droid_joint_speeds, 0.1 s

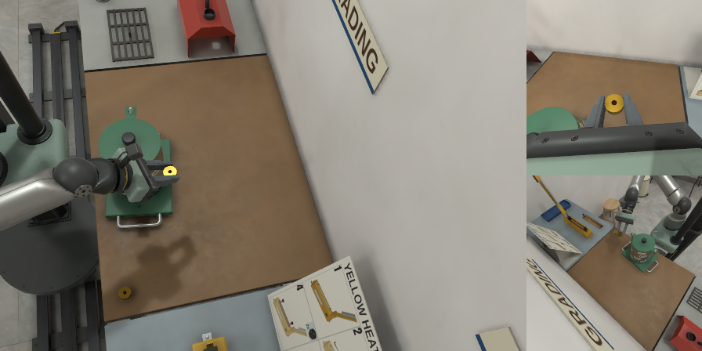R joints 11 62 101 122 111 -30 10, 220 490 264, -23 77 -59, 96 29 0, 28. Torso joints 505. Base. Camera 684 480 1149, -42 22 -88, 23 96 13

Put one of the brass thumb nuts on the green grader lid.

[0.45, 0.49, 0.46, 0.48, 0.20, -0.40, -0.40, 1.00, -0.002, 0.000, 0.000, 0.00]
